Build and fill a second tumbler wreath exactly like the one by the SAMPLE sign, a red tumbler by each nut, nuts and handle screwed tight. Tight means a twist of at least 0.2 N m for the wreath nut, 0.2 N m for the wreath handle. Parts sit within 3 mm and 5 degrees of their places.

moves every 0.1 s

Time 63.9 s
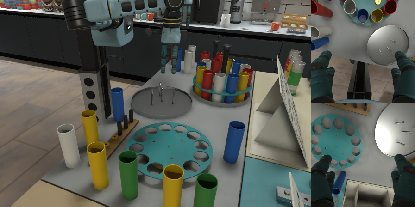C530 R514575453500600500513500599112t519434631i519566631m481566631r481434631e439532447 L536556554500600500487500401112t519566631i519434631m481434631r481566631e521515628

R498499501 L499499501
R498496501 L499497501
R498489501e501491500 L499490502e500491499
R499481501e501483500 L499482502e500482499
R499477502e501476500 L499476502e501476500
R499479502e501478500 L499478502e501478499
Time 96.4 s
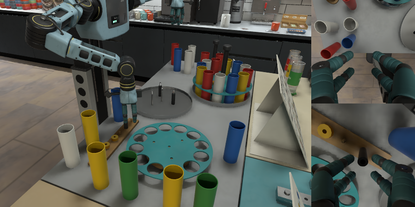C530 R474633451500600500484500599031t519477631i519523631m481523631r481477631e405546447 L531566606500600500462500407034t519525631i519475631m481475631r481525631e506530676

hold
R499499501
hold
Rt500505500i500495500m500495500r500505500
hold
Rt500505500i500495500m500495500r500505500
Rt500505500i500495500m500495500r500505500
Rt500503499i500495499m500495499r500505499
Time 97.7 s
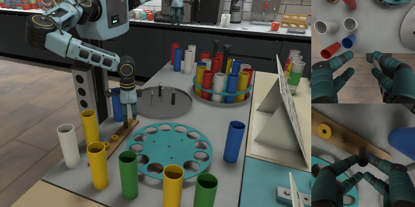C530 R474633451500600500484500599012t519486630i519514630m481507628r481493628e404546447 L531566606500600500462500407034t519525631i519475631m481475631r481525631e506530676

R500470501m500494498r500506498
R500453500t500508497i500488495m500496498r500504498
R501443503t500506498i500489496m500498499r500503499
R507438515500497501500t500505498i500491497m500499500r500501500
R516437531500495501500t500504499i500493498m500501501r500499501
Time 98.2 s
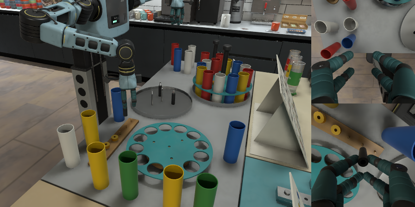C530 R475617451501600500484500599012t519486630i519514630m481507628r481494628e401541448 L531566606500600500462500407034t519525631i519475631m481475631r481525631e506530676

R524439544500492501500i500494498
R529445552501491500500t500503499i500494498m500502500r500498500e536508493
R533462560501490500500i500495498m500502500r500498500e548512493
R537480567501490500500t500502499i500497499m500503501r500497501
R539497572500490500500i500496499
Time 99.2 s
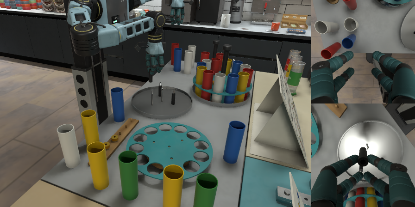C530 R499600497499600499461500592013t519486631i519514631m481508629r481492629e441554451 L531566606500600500462500407034t519525631i519475631m481475631r481525631e506530676

R509509519t500503499i500496499m500502501r500498501
Rt500502499i500497499m500503501r500497501
Ri500497499m500503501r500496501
R499500500i500498499m500503501
Rt500502500r500498501
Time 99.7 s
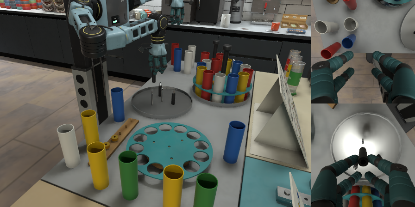C530 R503603504500600500458500591014t519485631i519515631m481511630r481489630e446555453 L531566606500600500462500407034t519525631i519475631m481475631r481525631e506530676

Rt500503499i500495498m500499500r500501500
Rt500504499i500493498m500497499r500503499
Ri500494498m500498499
R499500499t500503499i500495499r500501500
Rt500502499i500496499m500501500r500499500
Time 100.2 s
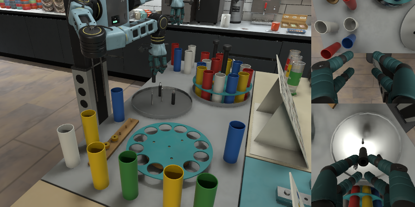C530 R503603504500600500458500591013t519486631i519515631m481510629r481490629e445555453 L531566606500600500462500407034t519525631i519475631m481475631r481525631e506530676

Ri500497499m500502501r500498501
Rt500501500r500498501
Rt500502500i500496499
Rt500503499i500495498r500501500
Rt500503499i500496499r500500499
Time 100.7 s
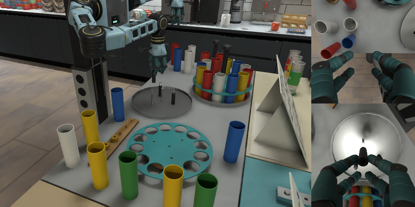C530 R503603504500600500459500591013t519486631i519515631m481511630r481489630e445555453 L531566606500600500462500407034t519525631i519475631m481475631r481525631e506530676

R496503499t500502499i500497499m500501500r500499500
R493510498i500498499
R492516497t500501500m500502501r500498501
R493520498t500502499i500496499m500501500r500499500
R496520499t500503499i500495499m500499500r500501500
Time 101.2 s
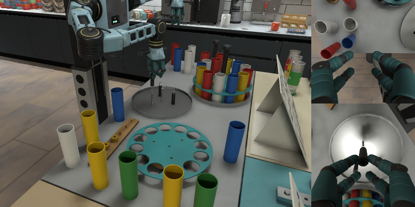C530 R501608503500600500459500591014t519485631i519515631m481513630r481488630e443557453 L531566606500600500462500407034t519525631i519475631m481475631r481525631e506530676

R498520500
R499516500i500495498m500498499r500502499
R499509500
Ri500496499
hold
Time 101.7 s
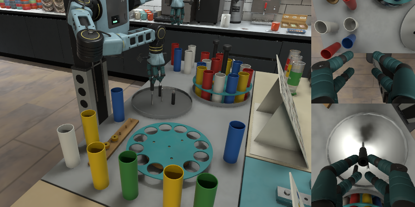C530 R501613503500600500458500591013t519486631i519515631m481511629r481490629e442559453 L531566606500600500462500407034t519525631i519475631m481475631r481525631e506530676

Ri500495499
hold
hold
R499500500i500496498
R499502501
R499505501m500501501r500499501
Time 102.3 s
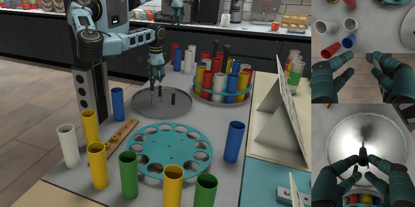C530 R501613503500600500458500591013t519486631i519515631m481510629r481490629e442559453 L531566606500600500462500407034t519525631i519475631m481475631r481525631e506530676

R499509501
R499517500i500495499m500499500r500501500
R499524500r500501500
R498530500m500499500
R498532500t500502499i500496499m500501500r500499500
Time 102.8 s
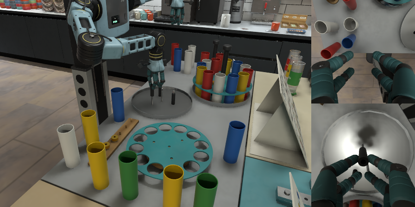C530 R501622503500600500459500591013t519486631i519515631m481510630r481490630e442562454 L531566606500600500462500407034t519525631i519475631m481475631r481525631e506530676

R499532500i500497499e500508503
R499531500t500501500m500502501r500498501
R499526500t500502500
R498520500t500503499i500495498m500499499r500501499
R499511500i500496499r500501500
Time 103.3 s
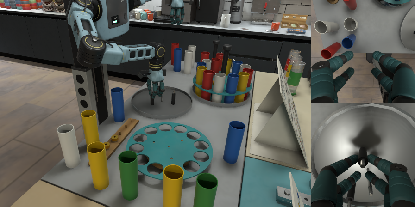C530 R500634503500600500458500591013t519485631i519515631m481511630r481489630e442565455 L531566606500600500462500407034t519525631i519475631m481475631r481525631e506530676

R499505500t500502499i500497499m500500499
Rm500501500r500499500
hold
Rt500503499i500496498m500499500r500501499
Rt500504499i500494498m500498500r500502499
Rt500502499i500497499m500499500r500501500 L496503494500499500500
Rt500499500i500500501m500501500r500499500 L490510483500497500500
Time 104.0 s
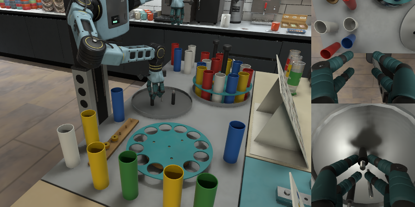C530 R501634503500600500458500591013t519485631i519515631m481510629r481490629e442566456 L531566606500600500463500407034t519525631i519475631m481475631r481525631e506530676

Rt500497500i500503500m500504500r500496501 L483519468500494500500
Rt500496500i500505500m500506500r500494501 L475527452500492500500
Rt500491500i500510500m500511501r500488501 L470533442500489500500
Rm500510501r500489501 L467536436499488500500e538494445
Rt500495500m500508501 L465537435499486500500e536494439
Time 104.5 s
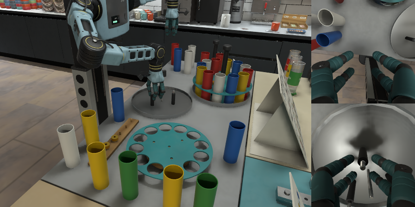C530 R501634503500600500458500591030t519477631i519523631m481520630r481480631e442566456 L522577587500600501474501403034t519525631i519475631m481475631r481525631e518528662

Rm500505501r500496500 L465537435498485500500
R498493501r500498500 L465538436499484500500
R499481501 L465538436498483500500
R499467500m500501500r500499500 L465538436498482500500
R499455500 L465538435498481500500
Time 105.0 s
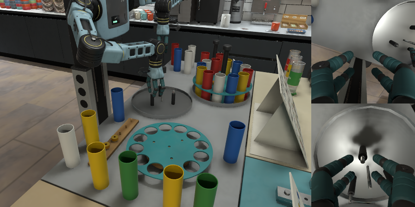C530 R501628503500600500459500591034t519475631i519525631m481524631r481475631e442564455 L508595557500600501499501400034t519525631i519475631m481475631r481525631e530529632

R501454496500492500500 L466539436498480500500
R504460489500477500500 L467541438498479500500
R507468481500463501500 L469541443498480500500
R509473477500455500500 L473541451498482499500
R509475476500452500500 L479536461498486499500e484520457
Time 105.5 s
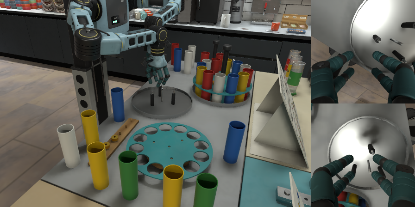C530 R503613496500600501426500568034t519475631i519525631m481525631r481475631e441557452 L496612533500600502526502404034t519525631i519475631m481475631r481525631e528538602

R509476476499452500500 L484529471498489499500e486514468
R509477477499452500500 L489520481498492500500e490510480
R509480477499452500500
R509485476499452500500
R509492476500451499500
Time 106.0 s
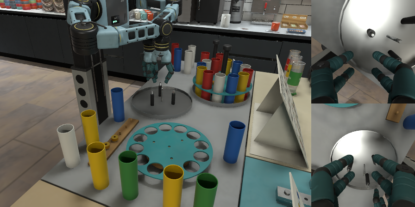C530 R507605486500600500400500505034t519475631i519525631m481525631r481475631e440551450 L493618526500600500535500406034t519525631i519475631m481475631r481525631e524543593

R509497476500451499500
R509499476500451499500
R509499476499452499500
R509500477499452499500
R508500477499452500500
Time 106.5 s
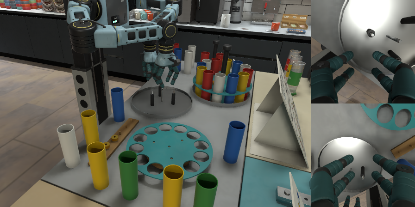C530 R511605476500600501420500440034t519475631i519525631m481525631r481475631e439550450 L493618526500600500535500406034t519525631i519475631m481475631r481525631e524543593

R508502477499452500500
R509503476499452499500
R509504477499451499500
R509505477499451499500
R509505477499451499500
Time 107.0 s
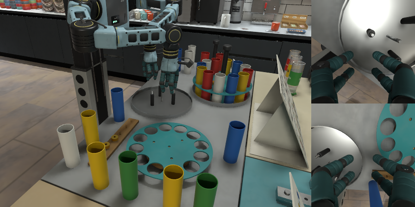C530 R516606466500600500478500403034t519475631i519525631m481525631r481475631e440549450 L493618526500600500535500406034t519525631i519475631m481475631r481525631e524543593

R508505478500454500500
R507505480500459500500
R506504483500466500500
R504503488499473499500e505497501
R503501492499482499500
